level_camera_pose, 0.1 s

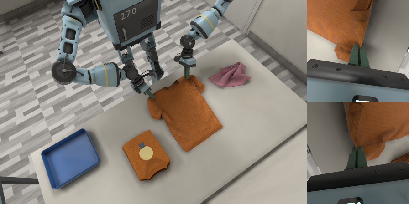R -74 939 484, 48 84 -26, 45 -49 -75, 2. L 142 942 614, 2 83 -55, -45 50 74, 3. Base. Camera 999, -6 90 43, 100 7 0
R482735371548584474545451425002 L535735403502583445455550574003 B500500500

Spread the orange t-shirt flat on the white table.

R477741377547585477545454423000 L531741410500585448454547575000
